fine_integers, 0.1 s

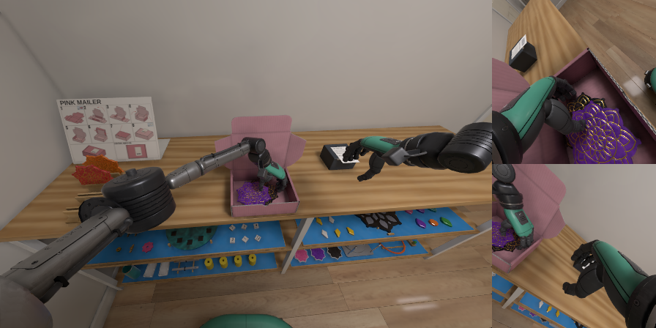R 468 -312 225, 20 4 -98, 96 18 20, 52, tips 15 13 124, 21 80 125, 4 81 125, -13 81 122, -27 83 109. L 546 -98 34, -1 15 -99, -10 98 15, 58, tips 15 -10 124, 21 -84 125, 4 -83 125, -12 -84 121, -28 -86 109. Base. Head 0 37. Camera 123 0 547, 74 0 -67, 0 -100 0
46770,-31199,22467,19193,23081,2380,5222,1484,1316,12411,2141,8002,12508,389,8073,12513,-1279,8135,12196,-2703,8283,10937,54610,-9802,3428,-1568,31270,2294,5824,1507,-1027,12423,2098,-8356,12518,378,-8346,12542,-1232,-8395,12143,-2767,-8559,10916,0,0,0,8,6486

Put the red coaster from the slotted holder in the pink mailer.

46775,-31211,22464,19192,23080,2379,5225,1470,1318,12407,2143,8003,12506,348,8010,12582,-1277,8136,12196,-2705,8192,10933,54628,-9715,5790,-1564,31274,2297,5161,1507,-1627,12423,2098,-7756,12518,378,-7746,12542,-1232,-7795,12142,-2767,-7959,10916,-1,-9,-1,18,6486
